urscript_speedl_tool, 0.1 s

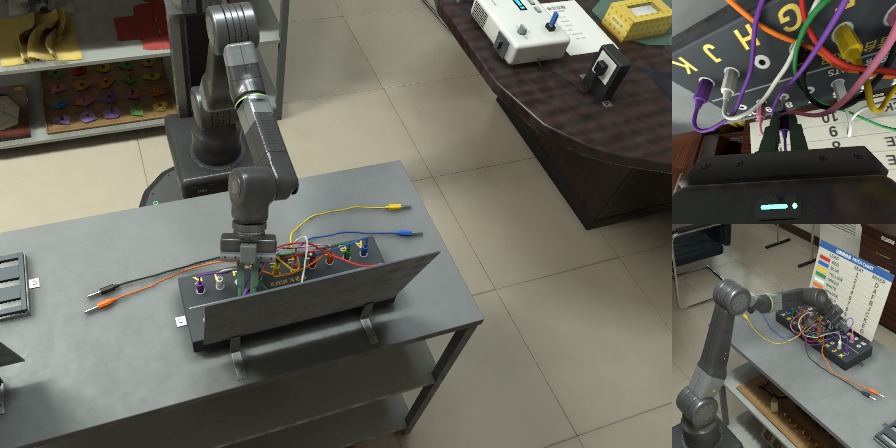R -51 1127 667, 3 79 -62, 100 1 6, 13. Base. Camera 1232, 9 79 60, 99 -12 0

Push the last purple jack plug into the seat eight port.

speedl(in_tool([0.035, 0.004, 0.041, 0.00, 0.00, 0.00]), a=5)
rq_move(255)
set_base([0.000, 0.000, 0.00])
